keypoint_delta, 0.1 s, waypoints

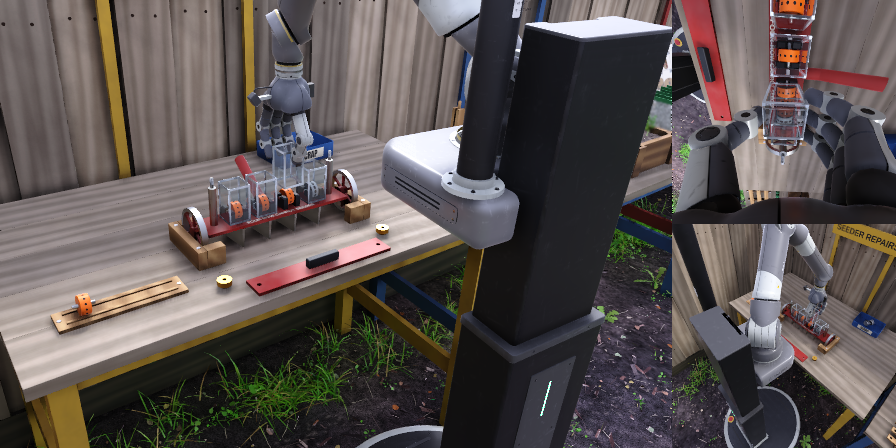R -87 523 1319, 0 100 -1, -60 1 80, 48, tips 0 -36 176, 30 34 178, 0 35 178, -30 34 178. Base. Camera 719, 2 47 88, 100 -4 0

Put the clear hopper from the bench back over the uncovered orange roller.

R498514503491500513507499490t500512497i500493498m500493498r500495499 B500500500
